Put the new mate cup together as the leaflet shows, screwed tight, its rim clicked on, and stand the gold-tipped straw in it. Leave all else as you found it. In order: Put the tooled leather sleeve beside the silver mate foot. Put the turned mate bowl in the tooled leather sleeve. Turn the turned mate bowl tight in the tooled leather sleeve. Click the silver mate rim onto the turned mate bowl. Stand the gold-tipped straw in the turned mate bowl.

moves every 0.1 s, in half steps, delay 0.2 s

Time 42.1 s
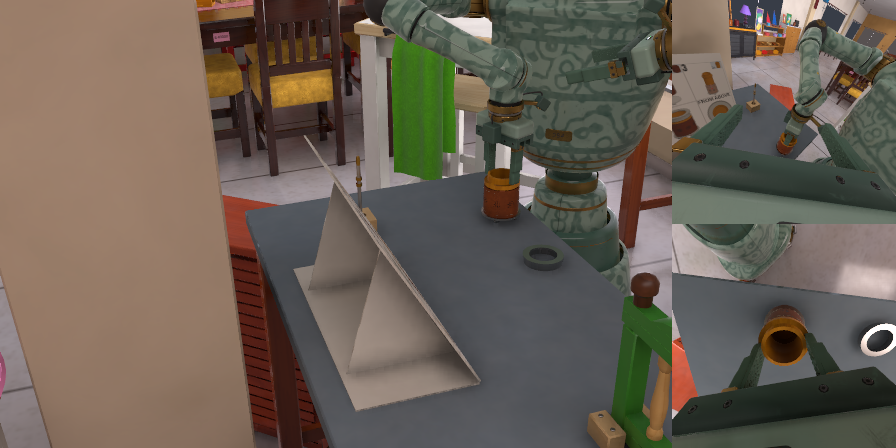C528 R576671613499600500556501417057e522588653 L599603573424531557558496581110e690626577

R501508502499612502500
R501508502500618500500
R501508502500620500500e487540509
R501508502500618500500
R501508502500618500500
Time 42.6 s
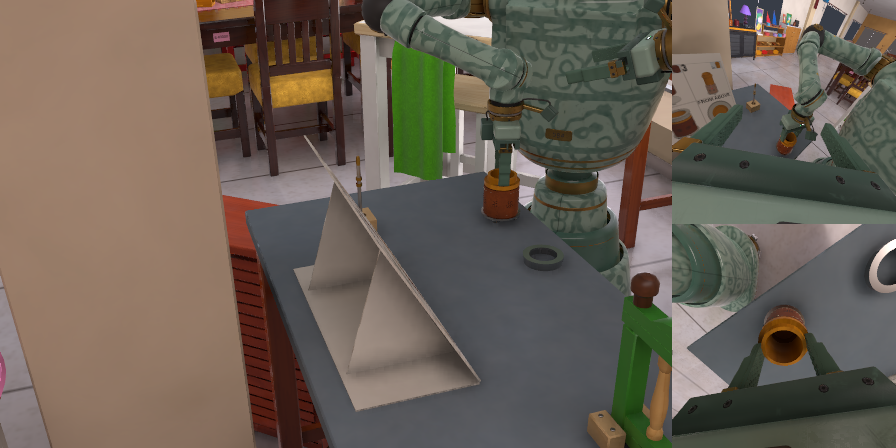C528 R576671613499600500481500402057e521592653 L599603573424531557558496581110e690626577

R502508501501618502500
R502508501501618502500
R502508501499618502500
R500508500500620500500
R500508500500618500500
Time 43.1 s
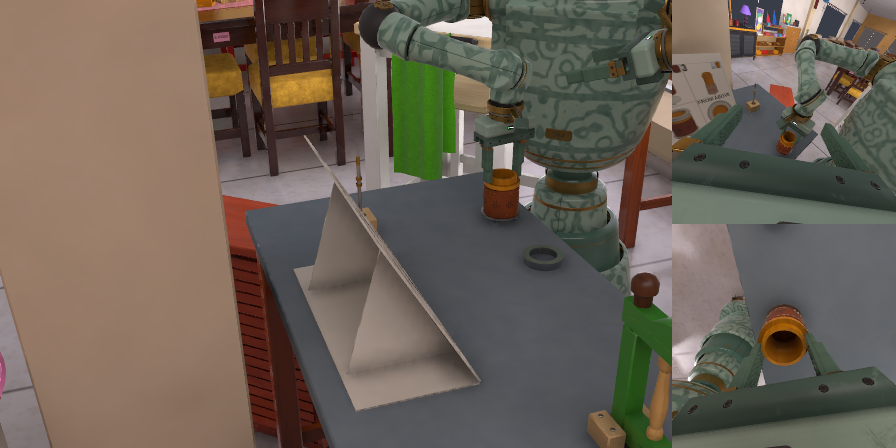C528 R576671614500600501404500473057e519601655 L599603573424531557558496581110e690626577

R500508500501618502500
R500508500501620502500
R499508502502618501500
R499508502502618501500
R499508502501618502500
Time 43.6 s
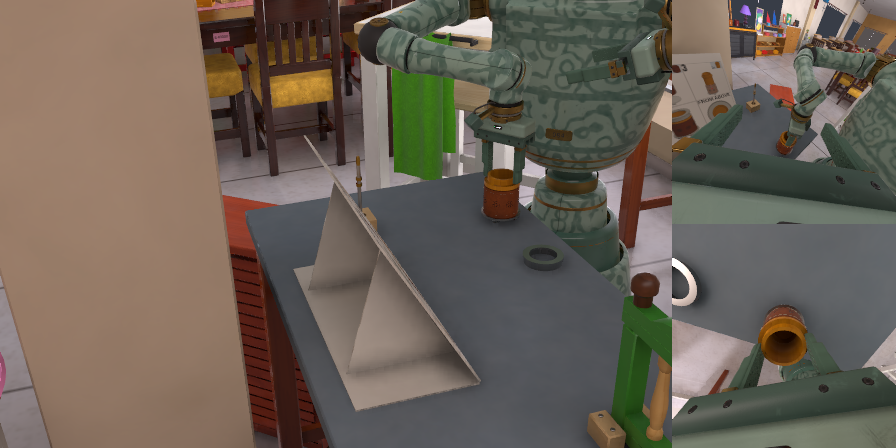C528 R576671613500600500434500575057e519610657 L599603573424531557558496581110e690626577

R499508502501618502500e509548506
R499508502502618501500
R499508502502620501500
R501508502502616501500
R501506502502612501500
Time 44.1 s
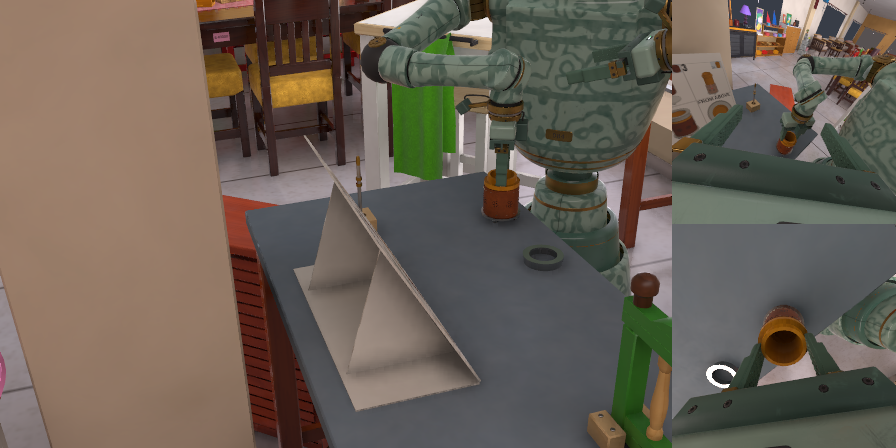C528 R576671613500600499539501592057e520621659 L599603573424531557558496581110e690626576

R501506502500574500500
R501506502501528498500
hold
hold
R500500500500500500500
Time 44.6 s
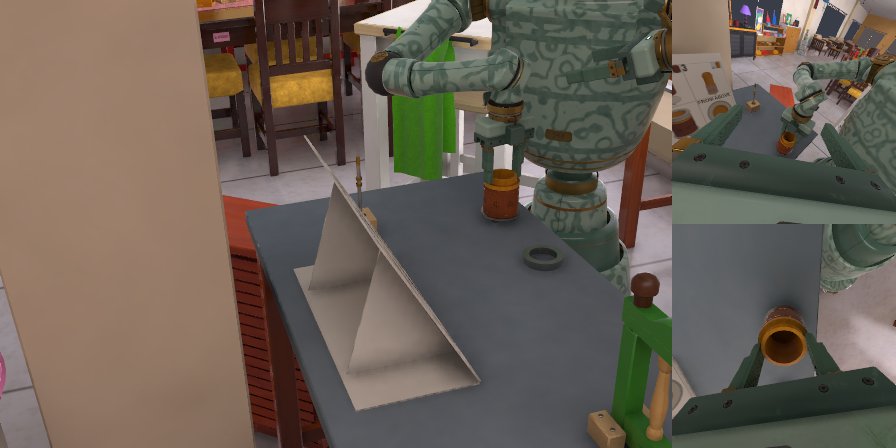C528 R576671613500600499592501540057e522628660 L599602573424531557558496581110e690626576

hold
hold
hold
R500500500500500500523
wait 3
R501498502500498500500
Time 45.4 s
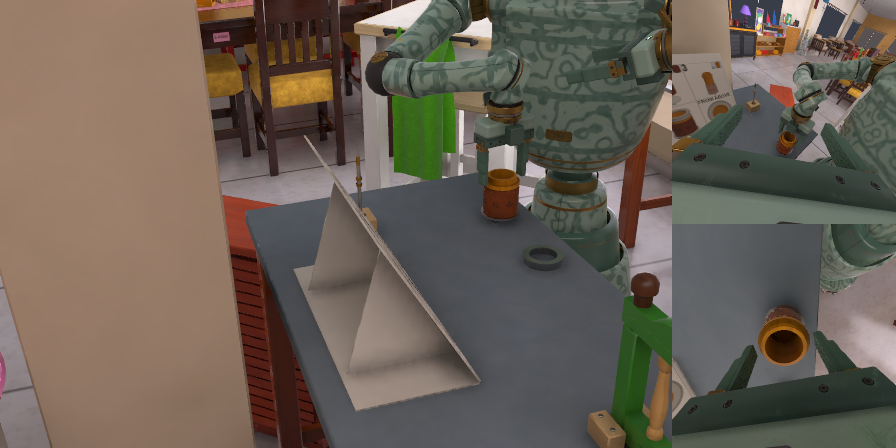C528 R576671613500600499592500539080e522628660 L599603573424531557558496581110e690626576

R501500502500466500500
R501502502501420498500
R501498502501394498500
R499496502501388498500
R499496502499386498500
R500498500498386499500
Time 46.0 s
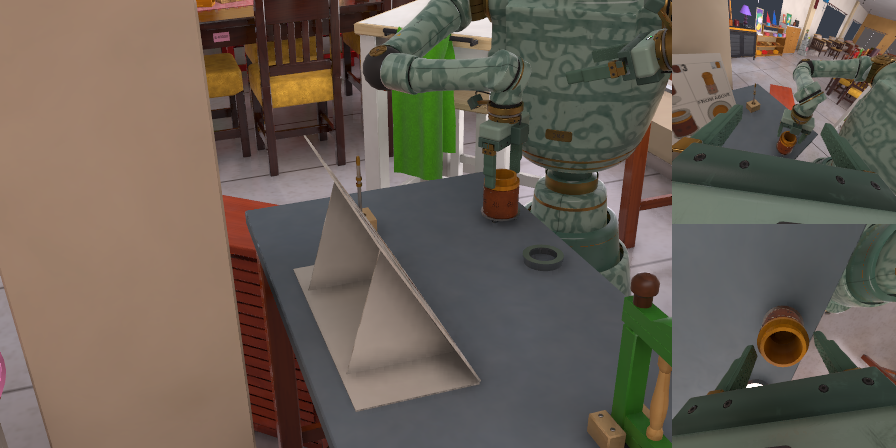C528 R576671613500600500562500579080e520623659 L599603573424531557558496581110e690626576

R500498500500386500500
R502498501501386498500
R501498502499386498500
R499498502499388498500
R499498502501388498500
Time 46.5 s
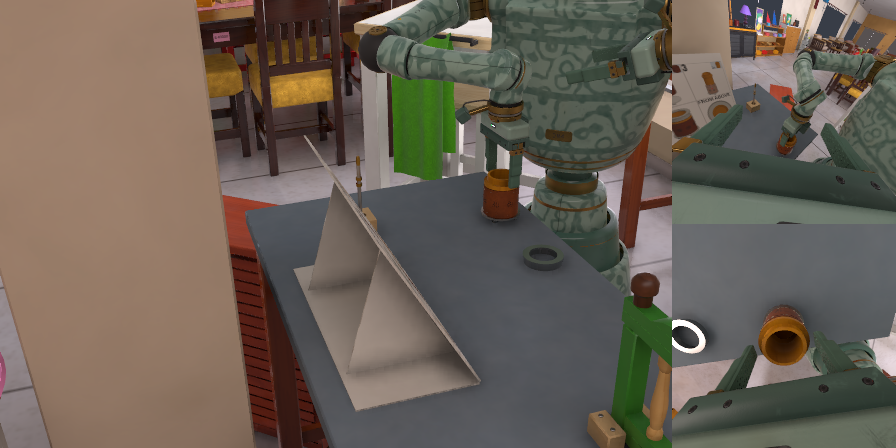C528 R576671613500600500458500591080e519613657 L599603573424531557558496581110e690626576

R500498500500388500500
R500498500498388499500
R500500500499388498500
R499500502501386498500
R499498502501386498500
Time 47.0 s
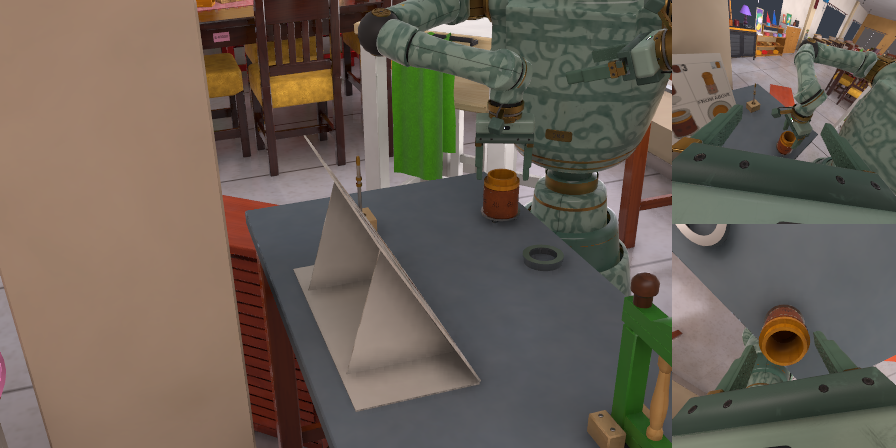C528 R576671613500600500400500506080e519603655 L599603573424531557558496581110e690626576

R500498500501386498500
R500498500501386498500
R499498502499388498500
R499498502499388498500
R500500500500388500500
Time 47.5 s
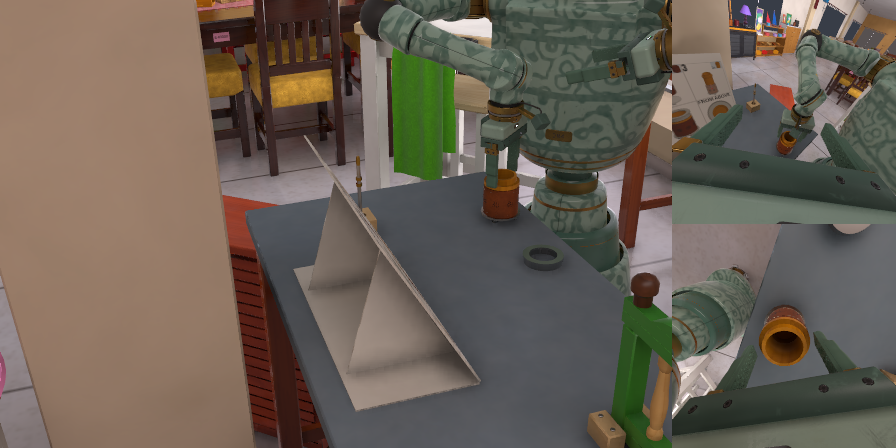C528 R576671613500600501449501414080e520595654 L599603573424531557558496581110e690626576

R500500500500386500500
R500498500501386498500
R500498500499386498500
R500498500499388498500
R501498502500390500464
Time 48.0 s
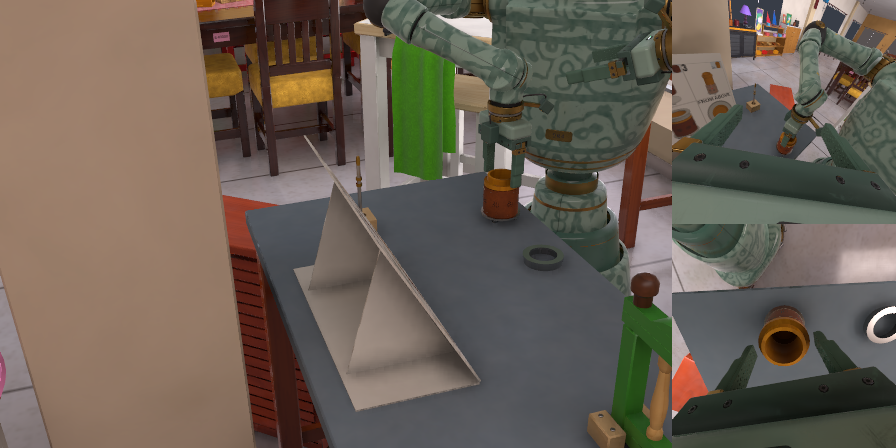C528 R576671613499600500552500414080e522588653 L599603573424531557558496581110e690626576

R499500502500420500500
R500500500500466500500
hold
hold
hold
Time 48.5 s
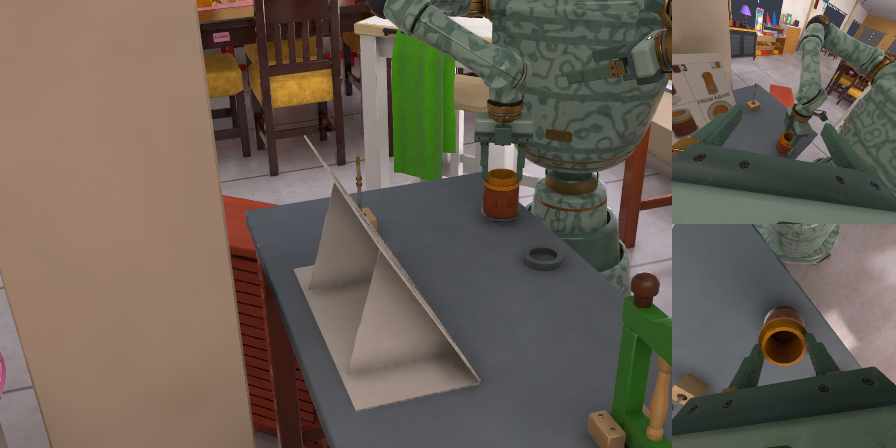C528 R576671614500600500597500477057e524584652 L599603573424531557558496581110e690626576

R500502500500514500500
R500506500500552500500
R499512502499588502500
R498514501499602502500
R498516501502604501500
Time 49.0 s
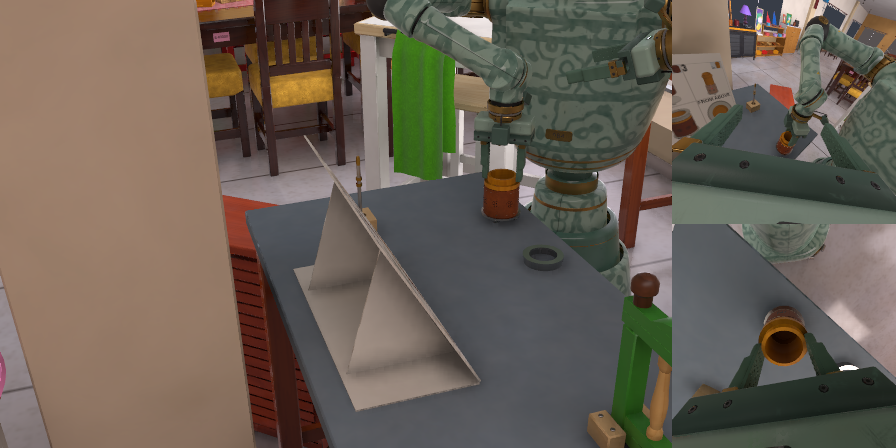C528 R576671613500600499588500453057e523585652 L599602573424531557558496581110e690626576

R499514502502602501500
R499514502502602501500
R499516502502602501500
R499516502502604501500
R499518502502604501500
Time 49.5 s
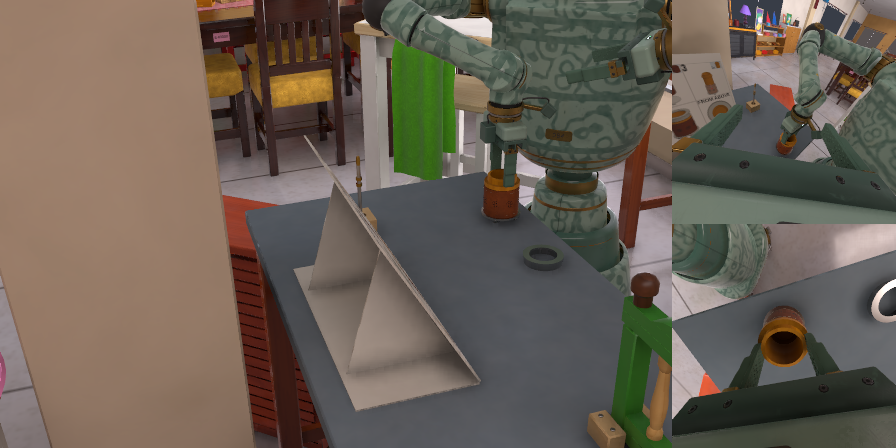C528 R576672613500600499510499401056e522591653 L599602573424531557558496581110e690626576

R499518502502602501500
R499518502502604501500
R499518502502604501500
R499518502502604501500
R499518502502604501500
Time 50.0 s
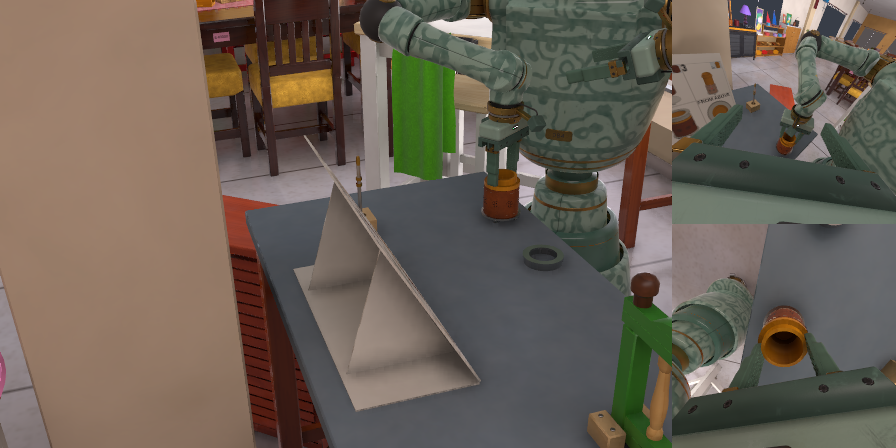C528 R576672613500600499424499435056e520597654 L599602573424531557558496581110e690626576

R499518502502602501500
R499520502502602499500
R499520502502604499500
R499520502502604501500
R499518502502604501500
